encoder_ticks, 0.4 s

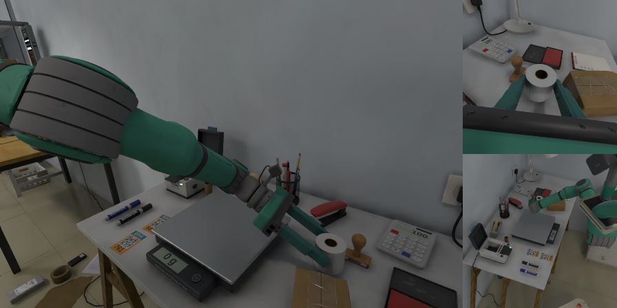R joints 31 83 -125 87 22 -77 -57, 829 -72 64, 71 -49 -51, -57 -82 -1, 63. Camera 594 -488 473, 8 93 -35, 99 -10 -6
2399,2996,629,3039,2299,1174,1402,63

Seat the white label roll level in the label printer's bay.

2418,3063,733,3163,2462,1125,1365,53
